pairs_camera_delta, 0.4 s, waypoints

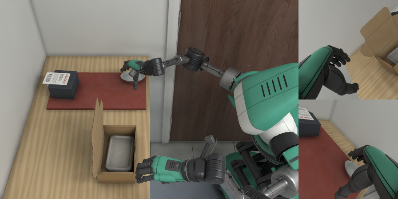R -93 -97 1556, -30 58 76, -51 -77 38, 96, tips 15 -10 124, 21 103 125, 4 103 126, -13 104 121, -27 99 105. L 12 232 1027, -38 55 75, 89 44 13, 60, tips 15 -9 124, 21 -84 126, 4 -85 125, -12 -85 122, -28 -86 109. Base. Camera 2024, 0 -67 -75

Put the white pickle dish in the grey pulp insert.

R: position x=+2 y=-41 z=+73 rotation rx=-6.9 ry=+21.7 rz=+17.5 index index_x=+0 index_y=-1 index_z=+0 middle middle_x=+0 middle_y=+0 middle_z=+0 ring ring_x=+0 ring_y=+0 ring_z=+0 little little_x=-1 little_y=+3 little_z=-2 | L: position x=+0 y=+0 z=+0 rotation rx=+0.0 ry=+0.1 rz=+0.0 grip=-1 thumb thumb_x=+0 thumb_y=+0 thumb_z=+0 index index_x=+0 index_y=+1 index_z=+0 middle middle_x=+0 middle_y=+0 middle_z=+0 ring ring_x=+0 ring_y=+0 ring_z=+0 | base forward=+0 left=+0 turn_left=+0.0
